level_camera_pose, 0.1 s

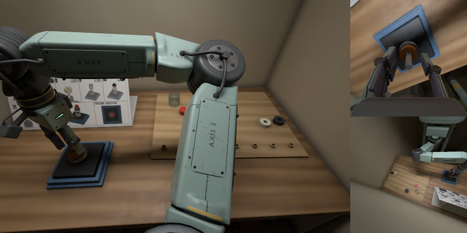R -279 361 274, 0 100 0, 89 0 -45, 48. Base. Head -3 43. Camera 464, 0 69 73, 100 0 0
R430590319500600500589500455048 B500500500 E500500

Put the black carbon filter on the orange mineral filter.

R433580319500600500589500455048
